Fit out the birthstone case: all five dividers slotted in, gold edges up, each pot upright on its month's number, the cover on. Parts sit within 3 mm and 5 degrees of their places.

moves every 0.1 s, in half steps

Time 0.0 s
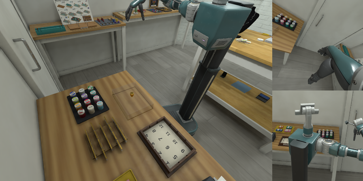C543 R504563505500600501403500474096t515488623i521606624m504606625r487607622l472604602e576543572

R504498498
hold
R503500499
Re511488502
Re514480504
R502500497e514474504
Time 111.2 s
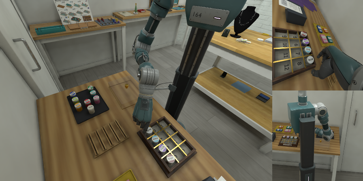C543 R515625329500600500482500402031t515515624i515578625m506544568r490542559l478541554e511584436

R415486574m500499505r500499505l500500503
R410492578m500499504r500499505l500500502
R410496578r500500502
R410498578r500500501
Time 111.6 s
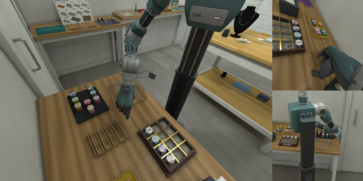C543 R494623347500600500482500402032t515514624i515579625m506543574r490540565l478540559e499575453

R410500578l501500501
R410500578
R410500578
R410498578
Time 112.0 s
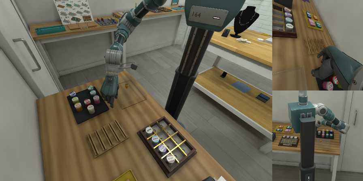C543 R474623363500600500482500402032t515514624i515579625m506543574r490540566l479540559e489560467

R409498579499500502500
R409500579
R410500578
R410500578
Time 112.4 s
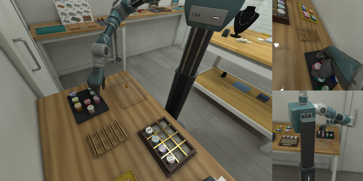C543 R454623380500600500483500402032t515514624i515579625m506543574r490540566l479540559e480541475

R413504577
R423510569
R437514557
R461518539
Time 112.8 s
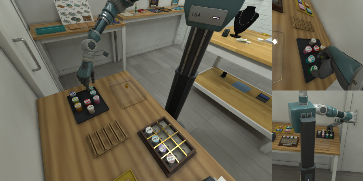C543 R437625395500600500482500402032t515514624i515579625m506543574r490540566l479540559e478534477

R479518522500500500500
R492512509
R501504503
hold
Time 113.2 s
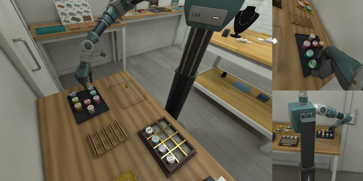C543 R433628398500600500482500402032t515514624i515579625m506543574r490540566l479540559e479538477

hold
R506510499t500503500i500497500
R509522496t500505500i500495500
R509526496i500495500
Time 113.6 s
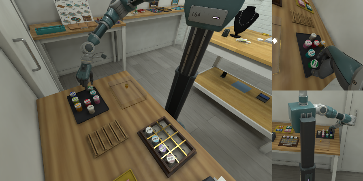C543 R434630397500600500482500402029t515517624i515577625m506543574r490540566l479540559e480540476

R506520499t500504500i500495500
R504510500t500504500i500495500
Ri500495500
Rt500504500i500495500
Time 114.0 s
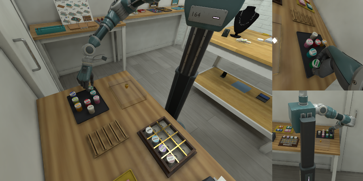C543 R434633397500600500482500402020t515522624i515571625m506543574r490540566l479540559e481543475

R503498499t500504500i500495500
Rt500504500i500495500
R503494499t500499500i500499500
R503472499t501504499i501495499
R503450499500502500500t501509498i502491497m500500497r500500497l500500497
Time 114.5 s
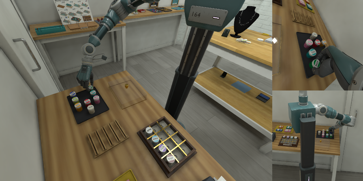C543 R434632397500600500482500402018t515523624i515568626m506543574r490540566l479540559e480541476

R514438490t501512498i502489497
R532440476m500500497r500500497
R559452452t501512498m500500497r500500497l501500498
R581466433i501490498m500500497r500500497l501501498
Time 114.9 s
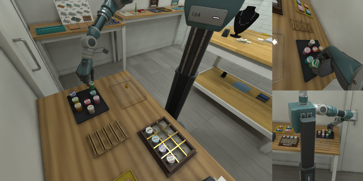C543 R439620394500600500481500402016t515524624i516567625m506543571r490540563l479540556e475527477

R596480421m500500497l500501498e505534489
R599490419i501489497m500500497r500500497l500500498
R600496422500500500500m500500497l500500498
R598496421
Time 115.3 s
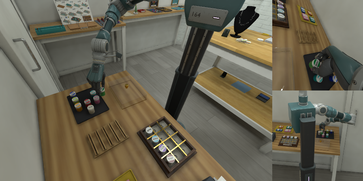C543 R461617375500600500482500402016t515525624i516567625m506544566r490540559l479540553e479540474

R598498421m500500497r500501498l500501498
R598500421
R598500421
R598498421m500501499r499501499l500501499
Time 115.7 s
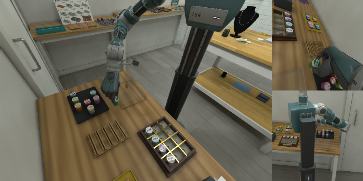C543 R481617358500600500482500402016t515525624i516567625m506544564r491541557l479541552e487561464

R598498421
R600500422
R599500423r500502499
R597498422
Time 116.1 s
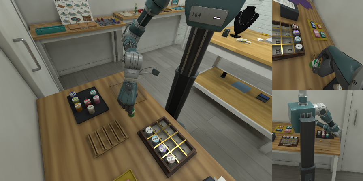C543 R499617343500600500482500402016t515525624i516567625m506545563r490541556l478542551e498576447

R597498422
R600498422
R599498423
R597498422
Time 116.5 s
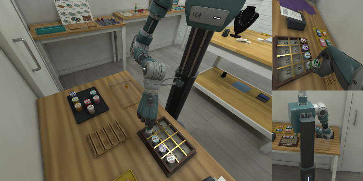C543 R522617324500600500481500402016t515525624i516567625m506545563r490543556l478542551e511585428

R597500422e542506408
R596502424e532498409
R586504432
R575506441
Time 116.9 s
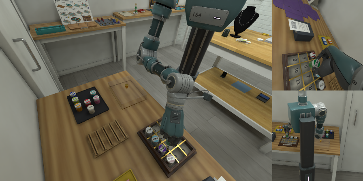C543 R539617309500600500481500402016t516525624i516567625m506545563r490543556l478542551e520586409

R557508458500498500500
R536510473
R516506489
R506502499
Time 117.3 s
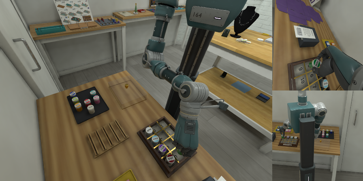C543 R550619301500600500482500402016t516525624i516567625m506545563r490543556l478542551e526585402

hold
R502500501
R502502501
R501516503
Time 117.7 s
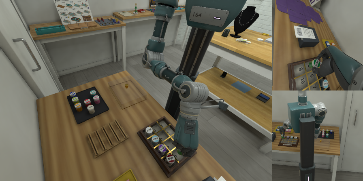C543 R550620301500600500482500402016t516525624i516567625m506545563r490543556l478542551e527585402

R500534504
R501544503
R502546501
R502538501
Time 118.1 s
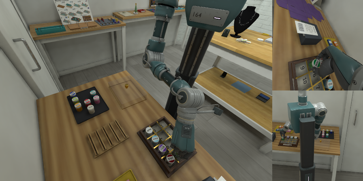C543 R549628301500600500482500402016t515525624i516567625m506545563r490543556l478542551e527586404

R502526501
R502512501
hold
hold
R502500501t501508498i501492498
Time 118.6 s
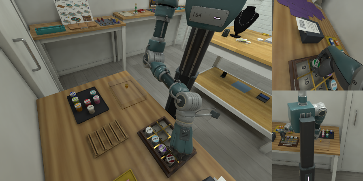C543 R549632301500600500482500402016t516525624i516567625m506545563r490543556l478542551e528586404

R502502501t500503499i500497499
Rt500499500i500501500
Rt500499500i500501500
Rt500498500i500502500
R502496501t500498500i500502500
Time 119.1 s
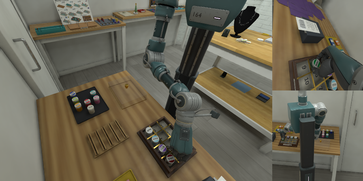C543 R549632301500600500482500402019t515523624i515569625m506545563r490543556l478542551e528586404

R499480502t500495500i500506500m500500502r500499501l500499501
R490464508t500492500i500509500m500499506r500499502l500500503
R462460523r500498506l500499504
R432468540m500500506r500499504l501497504e443496537
